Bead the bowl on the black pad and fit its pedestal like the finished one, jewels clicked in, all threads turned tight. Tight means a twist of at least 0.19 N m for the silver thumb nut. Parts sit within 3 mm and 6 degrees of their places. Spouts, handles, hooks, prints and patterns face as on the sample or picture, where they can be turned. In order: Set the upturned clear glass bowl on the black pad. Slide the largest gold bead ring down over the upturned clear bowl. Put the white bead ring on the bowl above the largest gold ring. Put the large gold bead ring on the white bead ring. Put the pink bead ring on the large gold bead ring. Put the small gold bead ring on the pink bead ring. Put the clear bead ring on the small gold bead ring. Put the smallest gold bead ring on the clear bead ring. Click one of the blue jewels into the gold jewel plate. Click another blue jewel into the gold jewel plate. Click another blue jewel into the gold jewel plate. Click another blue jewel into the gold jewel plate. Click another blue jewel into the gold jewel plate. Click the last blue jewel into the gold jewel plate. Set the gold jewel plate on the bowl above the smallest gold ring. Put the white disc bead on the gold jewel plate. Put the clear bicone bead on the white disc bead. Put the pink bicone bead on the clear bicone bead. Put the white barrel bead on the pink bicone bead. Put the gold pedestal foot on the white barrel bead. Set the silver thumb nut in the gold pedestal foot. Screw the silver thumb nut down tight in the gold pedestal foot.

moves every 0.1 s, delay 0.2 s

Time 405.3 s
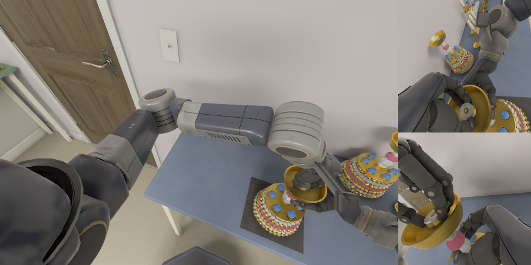C550 R564621295409540510511500599022t518528624i524564625m507567625r490543556l478542551e612586188 L561601294499600500402499481023t516471624i523434625m506433625r490460561l479461555e474575331

L498500499499537500500r500499497l500499498
L499499499499529499500
L499499499500520499500
L498500499500510500500t501479493r499499499l500499499
L498499499500503500500
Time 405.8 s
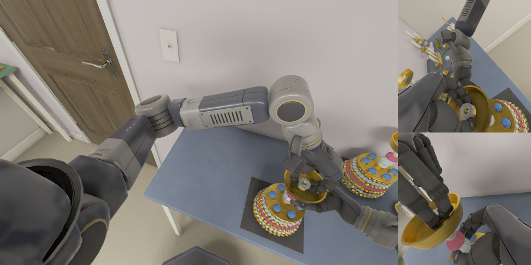C550 R564621294409540510511500599022t518528624i524564625m507567625r490543556l478542551e612586187 L562601294500600500410500543022t516472624i524435625m506434625r490459557l479460552e472579330

hold
Lr500499499l500499500
L498500499500501500500
L498500499500506500500
L498499499500515500500
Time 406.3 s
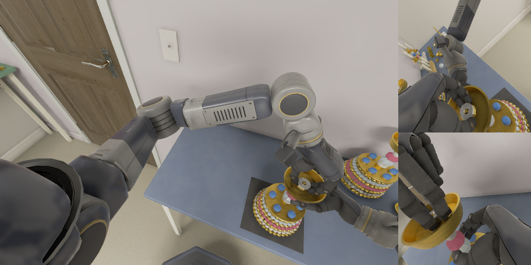C550 R564621294409540510511500599022t518528624i524564625m507567625r490543556l478542551e612586187 L561601294500600500414500551022t516472624i524435625m506434625r490458556l478458551e472580330

L498500500500531500500e517495496
L499500500500543500500
L499499499500536500500
L498499499500522500500
L498499499500510500500
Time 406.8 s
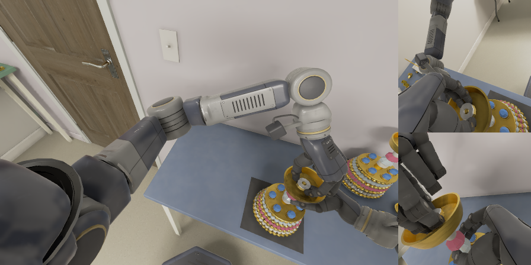C550 R564621294409540510511500599022t518528624i524564625m507567625r490543556l478542551e612586187 L561601294500600499449500586022t516472624i524435625m506435625r490457556l478458551e480578328

Lt499478493i498510497m500510496
hold
L498499499501500499500
hold
hold
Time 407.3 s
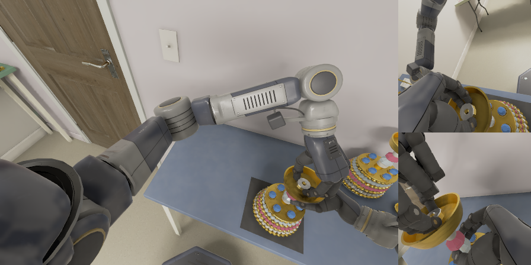C550 R563621294409540510511500599022t518528624i524564625m507567625r490543556l478542551e612586187 L561601294500600499462500592022t516473624i524436625m506435625r490457556l478458551e484577326

Lt499483495i499508498m500507497
Lt500494498i500503499m500503499
Lt500501500i500499500m500499500
Lt500502500i500498500m500498500
Lt500503500i500496500m500497500
Lt500503500i500495500m500496500
Lt499505500i500494500m500495500r500500503l501502503
Lt499503500r500501504l500501503
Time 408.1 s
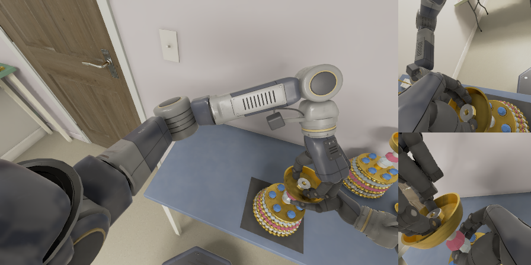C550 R564621294409540510511500599022t518528624i524564625m507567625r490543556l478542551e612586187 L561601294500600500462500593028t516476624i524433625m506432625r490457556l478458551e484577326

Lm501495500r500502507l501502505
Lr500501504l500501503
Lm501495500r500499503
Lm500495501r500500502l500500502
L499500499500499500500r500500502
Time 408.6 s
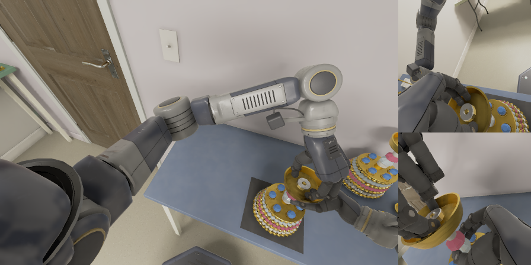C550 R564621294409540510511500599022t518528624i524564625m507567625r490543556l478542551e612586187 L561600294500600500462500592036t515480624i524427625m506429625r490459562l478460556e484577326

L499499499500493500500
L499499499500485500500m500495501r500500502l501500502e489500505
L499500500500471501500r500501501
L499500500501458501500m500497501r500501501
L499501500501453500500
